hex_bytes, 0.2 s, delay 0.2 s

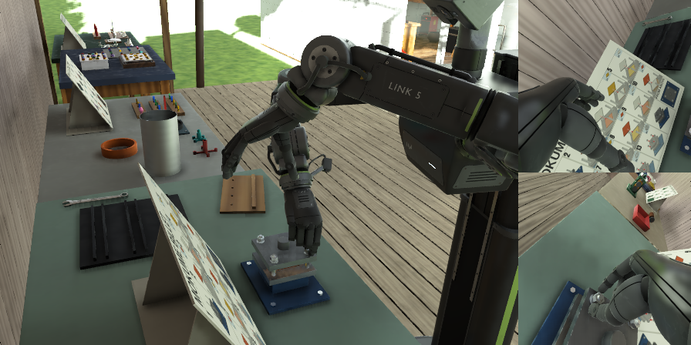R 96 518 767, 0 100 0, 24 0 -97, 9, tips 13 24 105, 14 54 105, 5 38 63, -8 34 56, -18 34 50. L 5 307 663, 0 100 0, 98 0 -20, 81, tips 13 10 103, 18 -89 104, 3 -90 105, -11 -90 102, -24 -88 86. Base. Camera 619, 0 42 91, 100 0 0

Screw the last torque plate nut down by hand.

800800800800800800FFF80E8307FD7F77D27FD800800800800800800800800800800800800800800800000800800800800800800800800800800800800800800800800800800
